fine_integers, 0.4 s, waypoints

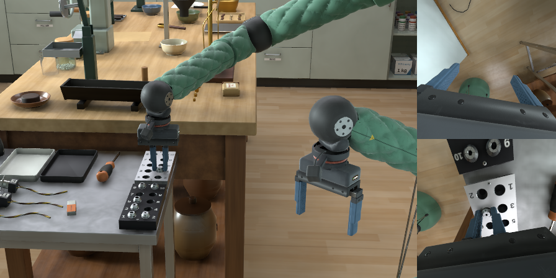R 757 -643 41, 0 0 -100, 64 -77 0, 20. L 887 -11 175, 0 0 -100, 0 -100 0, 110. Camera 1829 565 797, -67 -64 -39, -69 73 -1
75739,-64280,4144,-29559,-10626,47,1982,88702,-1113,17534,-31390,-6,25,11000

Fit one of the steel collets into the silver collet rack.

75715,-64244,3880,-29567,-10619,42,0,88706,-1052,17466,-31387,3,38,11000
